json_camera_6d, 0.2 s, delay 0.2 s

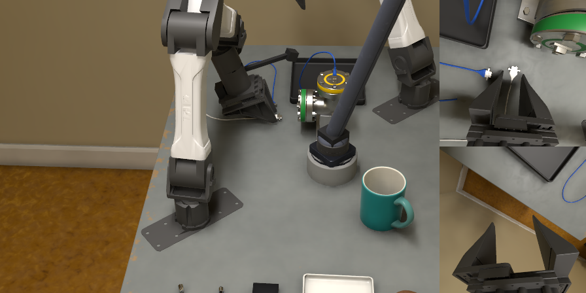R 234 -361 1802, 9 81 58, -79 41 -45, 75. L 118 -74 1627, 39 75 53, -4 59 -81, 36. Camera 1006, -6 -77 -64
{"right": {"position": [0.234, -0.361, 1.802], "rotation": [0.606, 0.416, -0.678, -0.791, 0.411, -0.454], "gripper": 0.075}, "left": {"position": [0.118, -0.074, 1.627], "rotation": [0.919, -0.297, -0.260, -0.038, 0.589, -0.807], "gripper": 0.036}}

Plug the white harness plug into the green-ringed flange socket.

{"right": {"position": [0.234, -0.361, 1.802], "rotation": [0.606, 0.416, -0.678, -0.791, 0.411, -0.454], "gripper": 0.075}, "left": {"position": [0.121, -0.077, 1.632], "rotation": [0.915, -0.295, -0.275, -0.038, 0.615, -0.787], "gripper": 0.004}}
